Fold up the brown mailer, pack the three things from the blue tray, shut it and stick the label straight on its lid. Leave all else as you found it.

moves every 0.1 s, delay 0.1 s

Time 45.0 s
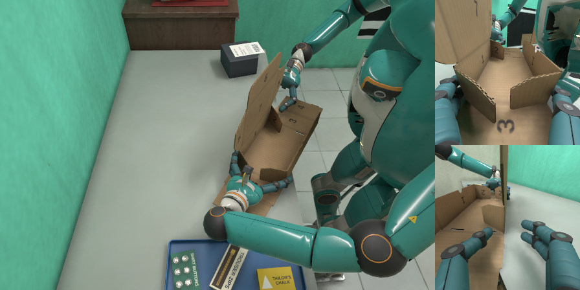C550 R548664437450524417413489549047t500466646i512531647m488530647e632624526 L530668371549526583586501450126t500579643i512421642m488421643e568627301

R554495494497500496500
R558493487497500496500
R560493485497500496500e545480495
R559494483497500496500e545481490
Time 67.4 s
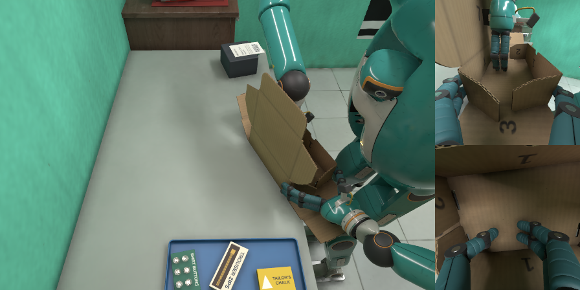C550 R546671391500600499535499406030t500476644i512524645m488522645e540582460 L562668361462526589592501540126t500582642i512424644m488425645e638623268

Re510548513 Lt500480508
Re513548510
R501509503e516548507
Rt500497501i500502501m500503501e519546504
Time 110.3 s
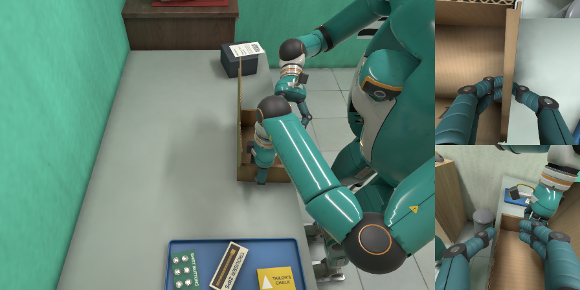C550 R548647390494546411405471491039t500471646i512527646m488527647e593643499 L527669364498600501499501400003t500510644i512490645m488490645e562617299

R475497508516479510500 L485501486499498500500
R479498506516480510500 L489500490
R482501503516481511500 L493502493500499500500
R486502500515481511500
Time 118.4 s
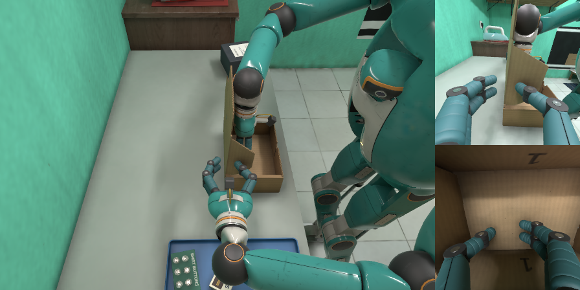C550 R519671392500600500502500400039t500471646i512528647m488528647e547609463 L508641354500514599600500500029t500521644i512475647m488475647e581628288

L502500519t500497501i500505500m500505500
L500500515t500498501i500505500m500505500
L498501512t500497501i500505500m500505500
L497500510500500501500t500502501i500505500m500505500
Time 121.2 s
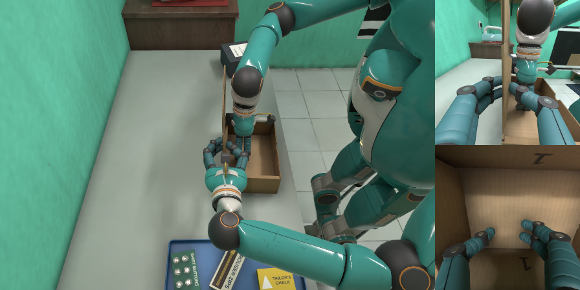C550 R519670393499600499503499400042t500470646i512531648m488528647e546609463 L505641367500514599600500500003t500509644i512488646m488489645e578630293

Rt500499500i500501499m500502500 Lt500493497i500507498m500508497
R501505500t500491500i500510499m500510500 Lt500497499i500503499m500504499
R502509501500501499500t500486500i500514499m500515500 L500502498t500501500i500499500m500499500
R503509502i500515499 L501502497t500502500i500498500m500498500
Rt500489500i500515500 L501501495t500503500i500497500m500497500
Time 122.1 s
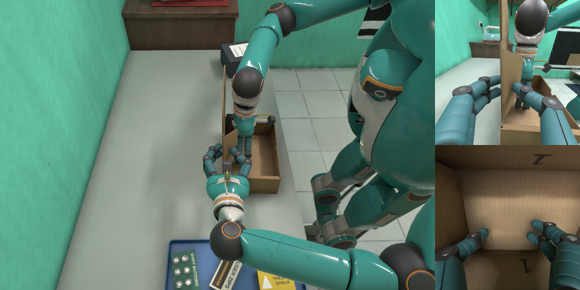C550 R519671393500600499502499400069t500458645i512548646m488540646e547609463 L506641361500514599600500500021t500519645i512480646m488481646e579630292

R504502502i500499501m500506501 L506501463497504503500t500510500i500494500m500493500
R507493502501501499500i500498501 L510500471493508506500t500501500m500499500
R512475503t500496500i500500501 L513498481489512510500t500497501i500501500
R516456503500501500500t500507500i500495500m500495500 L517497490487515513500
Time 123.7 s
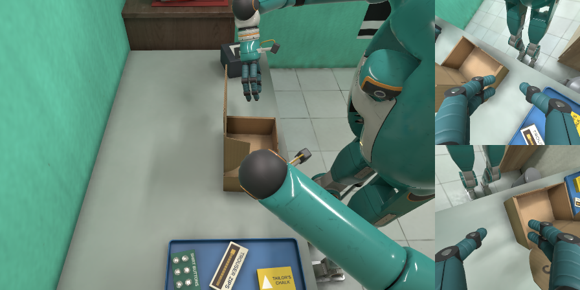C550 R530646428518585451464460416069t500456646i512543647m488542647e568608510 L534639340527585545550528418040t500529646i512472647m488472646e579606274

R497497518487516483500 L499502527486517514500
R496497518487515482500 L497502532486517514500
R495497517487515482500 L497502534486516515500e468490526
R492497514487515483500 L497503533486516515500e469485527
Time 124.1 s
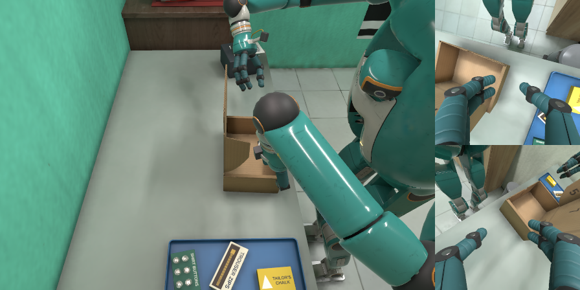C550 R529644435525568431436458436069t500456646i512543647m488542647e576611515 L534640351516597520522516404040t500529646i512472647m488472646e569604281

R483498509487515483500 L495508533488514513500e471491531
R472499503487515483500 L492515535490511510500
R463500497488515483500 L487526535494507506500
R458499494488516483500 L482534535498504503500
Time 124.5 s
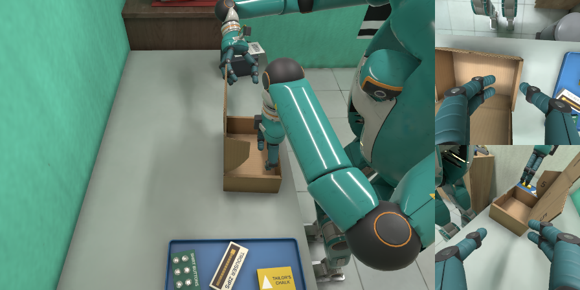C550 R520642438522547414414467460069t500456646i512543647m488542647e578616514 L530645365502600501502501400040t500529646i512472647m488472646e557601295

R457499493487516483500 L479540528
R457500493487516483500 L478543519
R458500492488515484500 L481540510
R461500489489514485500e482502475 L487534504
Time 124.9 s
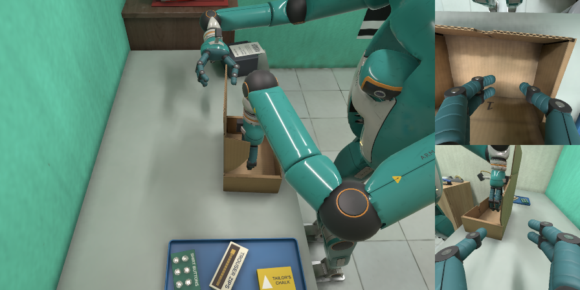C550 R501641435511525404402486486069t500456646i512543647m488542647e570620503 L521663375501600500500500400040t500529646i512472647m488472646e553608308

R471500481492511489500e486502479 L493525500
R482501472495507494500e491504481 L498516499
R491500472498503498500 L500506500
R496501478 L500504500500500500500
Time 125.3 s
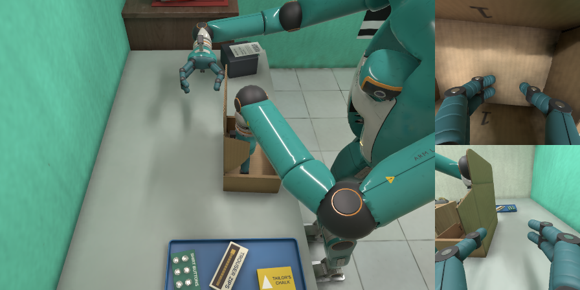C550 R490641425501514401400499499069t500456646i512543647m488542647e563621493 L518671375500600500500500400040t500529646i512472647m488472646e554612311

R499502488500501499500
hold
R499500500
hold
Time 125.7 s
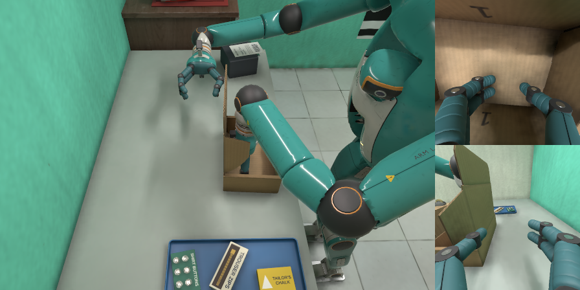C550 R489641421500513401400500500069t500456646i512543647m488542647e562623490 L518671375500600499500499400040t500529645i512472646m488472646e553612311

Rt500502500i500498500m500498500
R504500504500502500500t500505500i500495500m500495500 L500505500
R509499510500504500500 L500506500
R511499511500504500500t500505500i500495500m500495500 L500507500
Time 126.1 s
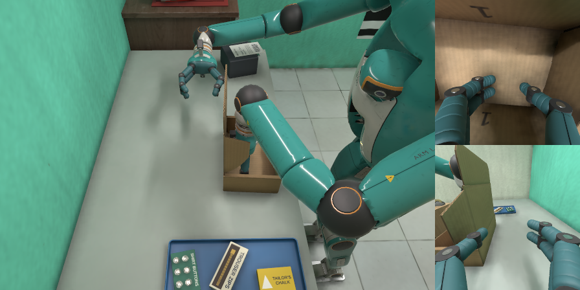C550 R490641421499514401400500501066t500457646i512541647m488541647e563623491 L518671375500600499500499400040t500529645i512472646m488472646e553612311

R510499506t500505500i500495500m500495500
R511499502t500505500i500495500m500495500 L500507499
R515500502t500505500i500495500m500495500
R519500500t500505500i500495500m500495500 Li500499501
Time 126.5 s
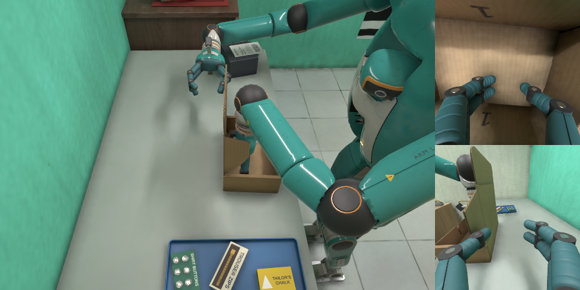C550 R496641424495514401400500505053t500464646i512535647m488535647e570626498 L518671375500600499500499400041t500530645i512472646m488472646e553612312

R521500497t500505500i500495500m500495500
R521499492t500505500i500495500m500495500
R521499488t500505500i500495500m500495500e515504511 Li500498501
R519499483t500505500i500495500m500495500
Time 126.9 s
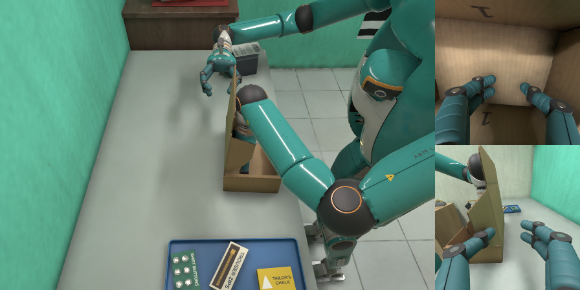C550 R505641423495514401400500505041t500471645i512529647m488529647e578629503 L518671376500600499500499400041t500530645i512473646m488472646e553612311

R516500479t500505500i500495500m500495500
R511500476t500503501i500495500m500495500 Lt500499501
R506500475t500502501i500495500m500495500
R502500477t500502501i500495500m500495500 Li500497501
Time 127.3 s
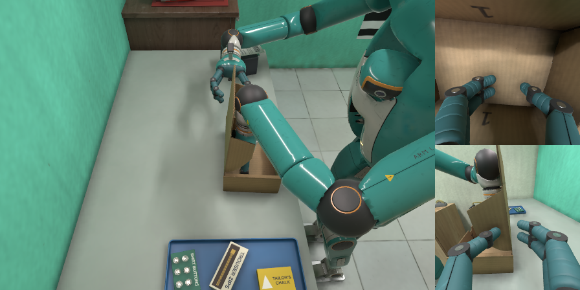C550 R511641415495514401400500505026t500480644i512524647m488523647e581631505 L518671376500600499500499400041t500530645i512473646m488472646e553612311

R500500482t500503501i500495500m500495500
R498500487t500503501i500495500m500495500 Lt500499501
R498500489t500498501i500495500m500495500
R497500489t500499500i500499499m500498499
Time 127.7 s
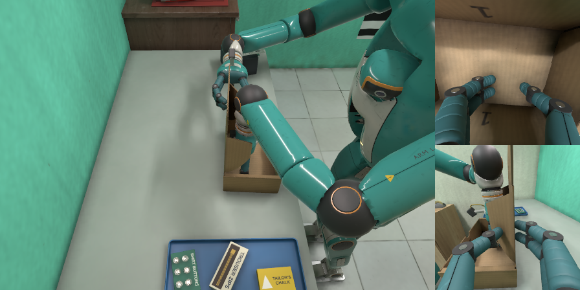C550 R511641409496514401400500505018t500484645i512519647m488519647e580632502 L518671375500600499500499400041t500529646i512472647m488472646e553612311

R496500489t500504498i500497498m500496498
R495500490t500507498i500498499m500497499
R495500492
R495501494i500497500m500497499 Lt500499500
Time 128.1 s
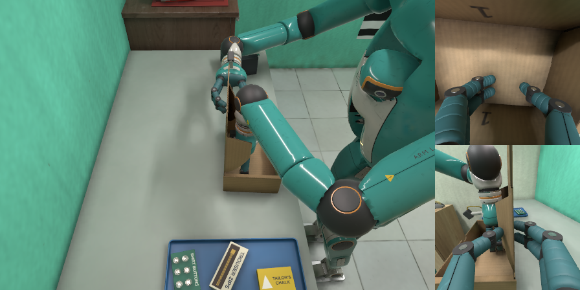C550 R510640405496514401400500505013t500486644i512517646m488516646e578632500 L518671375500600499500499400040t500529646i512472647m488472646e553612311

R495501495t500503499i500496499m500496499 Li500497501
R495500495t500504499i500495499m500495499
R495500496t500505499i500495499
R496500497t500505499m500496499
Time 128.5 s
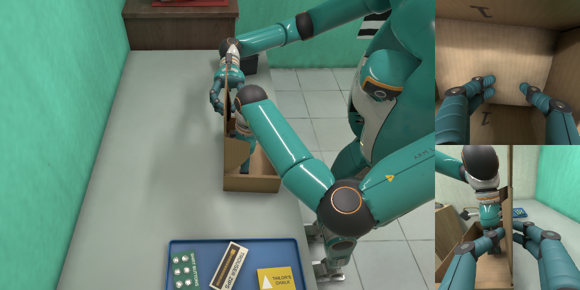C550 R509640403496514401400500505007t500489643i512514645m488513645e577632498 L518671375500600499500499400040t500529645i512472647m488472646e553612311

R497501498t500506498i500495499m500495499
Rt500506498i500494499m500495499
R498501498t500507497i500493498m500494498
Rt500508497m500494498
hold
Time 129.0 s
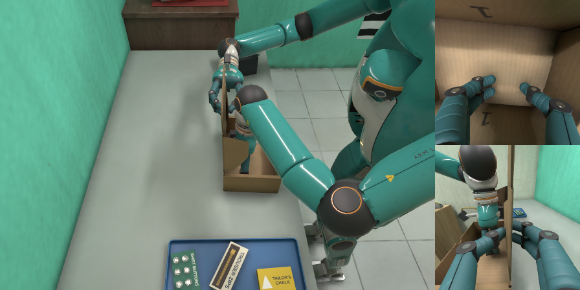C550 R508640403495514401400500505004t500491643i512512645m488511645e576632497 L518671375500600499500499400040t500529645i512472647m488472646e553612311

L499501500500500500500
Ri500493497
Rt500508497m500494498
L500501499t500501500
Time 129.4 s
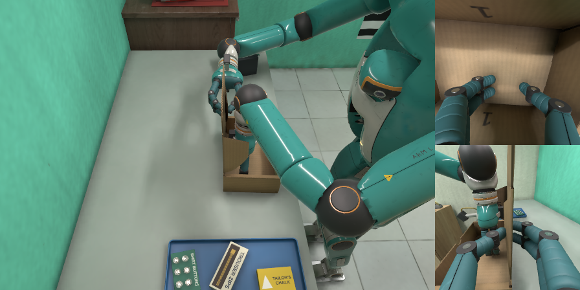C550 R508640403495513401400500505003t500491643i512512645m488511645e576632497 L518671376500600499500499400040t500529646i512472647m488472646e553612312

hold
L500500500
hold
hold
Li500500499
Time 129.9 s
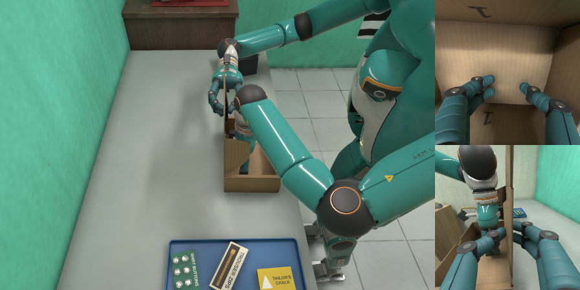C550 R508640402495514401400500505003t500491644i512512645m488512646e575632497 L518671375500600499500499400042t500529646i512470647m488472646e553612311

Ri500493498 Lt500502500i500500499m500498500
R500501501t500503499i500497499m500497499 L501504500t500510500i500492499m500490500
R500501502t500499500i500501500m500501500 L502507500501500500500t500512500i500490500m500488500
R500501504t500498500i500502500m500502500 L502507499i500490500
R500500506t500497500i500503500m500503500 Lt500510500i500493500m500495500
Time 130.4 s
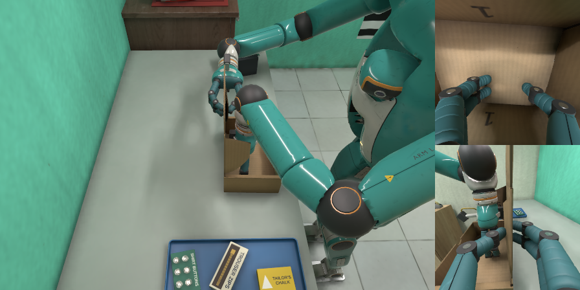C550 R508640403496514401400500505006t500490644i512513646m488513646e576632497 L518671376499600500500500400054t500534645i512464647m488463646e553612311

R500500512t500497500i500504500m500504500 Lt500511501i500495500
R501500518t500489500i500510500m500510500 L501507497t500512501i500495500
R502500528t500478500i500519500m500518500 Lt500512501
R504500539t500470499i500521500m500521500
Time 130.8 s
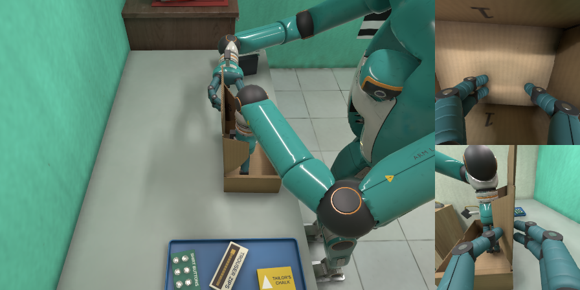C550 R508640409495514401400500505021t500481645i512520646m488519646e577632500 L518671376499600500500500400061t500538645i512459646m488460646e553612311

R505501547t500481500i500515500 L501506498t500510501
R507502549501500500500t500493500m500509500 L501504498
R513511541502500500500t500501501e519494521 L501498499t500495500i500503500m500503500
R520523527504500500500 L503490499500501500500t500486499i500509500m500508499
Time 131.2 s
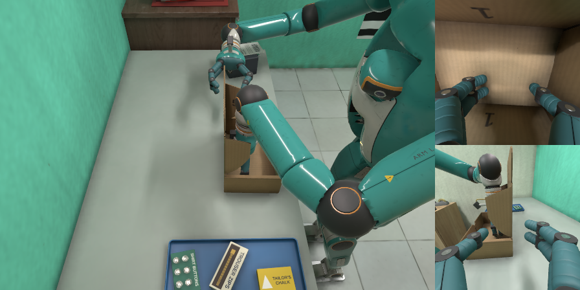C550 R511641429495515401400500505061t500459645i512537646m488537646e584630508 L518671376500600499500499400070t500546645i512458646m488460646e553612311

R528533510508500500500 L508474501500502500500t500476497i500516499m500515498
R533539499512500500500 L515459502501503500500t500500501i500500501m500497500
R529535495513500499500 L523456496501503500500t500507501m500493501
R520525496511500499500 L529461487500502499500
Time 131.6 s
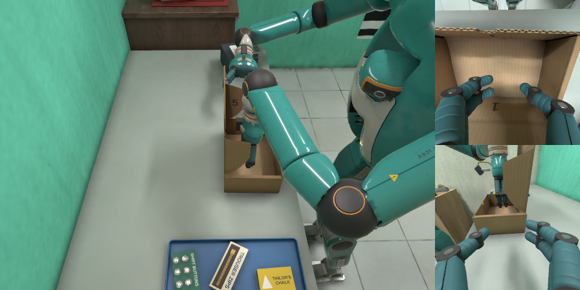C550 R523656432495528404400500505060t500461645i512538646m488538646e594630514 L523659376499600500497500400049t500533645i512466647m488467646e552608309

R510513498507499500500 L526473471500501499500t500505500i500496500
R504506499 L518484455
L509494444500499499500
L502498440500498499500
